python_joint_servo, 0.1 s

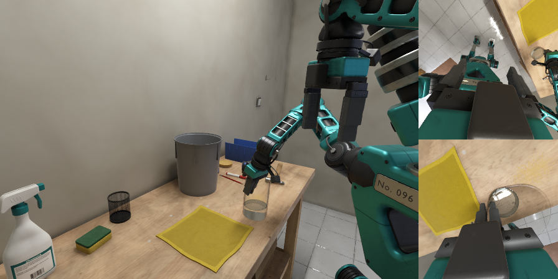R joints 31 118 -43 141 -102 68 -80, 271 -436 130, 17 -28 -94, -86 -50 0, 10. L joints 148 5 -92 77 147 -104 78, 282 -41 463, 0 0 -100, 0 -100 0, 94. Torso joints 238. Camera 575 331 545, -18 -95 -25, -98 18 2
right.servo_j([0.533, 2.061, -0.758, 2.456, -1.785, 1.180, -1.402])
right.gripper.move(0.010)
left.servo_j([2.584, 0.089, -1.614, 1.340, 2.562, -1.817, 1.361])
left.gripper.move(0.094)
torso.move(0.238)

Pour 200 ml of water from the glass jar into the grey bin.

right.servo_j([0.576, 2.101, -0.676, 2.428, -1.661, 1.230, -1.482])
right.gripper.move(0.000)
left.servo_j([2.584, 0.090, -1.614, 1.343, 2.562, -1.816, 1.361])
